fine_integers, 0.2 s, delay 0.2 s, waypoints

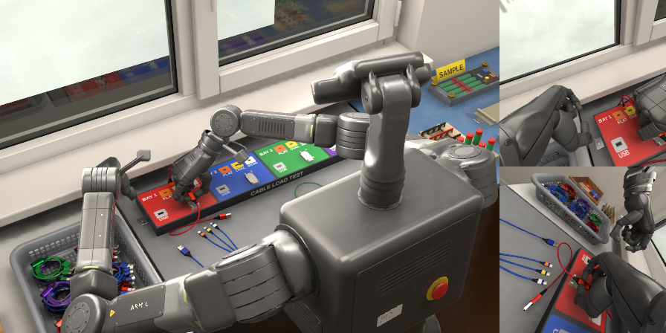R 554 78 45, 3 3 -100, 2 100 3, 2, tips 19 34 107, 20 58 108, 6 45 63, -10 43 56, -22 42 51. L 612 210 105, 12 -41 -90, -99 1 -13, 13, tips 17 -27 106, 17 -67 108, 6 -43 75, -10 -40 66, -22 -39 60. Base. Camera -482 551 1160, 64 -39 -67, -52 -85 0
55422,7764,4470,334,31162,403,218,1895,3386,10677,1958,5757,10759,627,4451,6299,-979,4345,5566,-2199,4214,5109,61151,21037,10506,19936,-20807,5702,1252,1711,-2746,10617,1722,-6656,10809,630,-4342,7461,-992,-3989,6572,-2166,-3893,5986,0,0,0

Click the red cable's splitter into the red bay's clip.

55439,7884,4611,314,31091,418,56,1978,4112,10361,2043,4989,10308,627,4452,6336,-991,4289,5592,-2139,4138,5137,61237,21128,10563,19976,-20825,5585,1277,1709,-2771,10646,1715,-6717,10762,601,-4366,7441,-996,-3971,6629,-2156,-3927,5974,-57,40,1
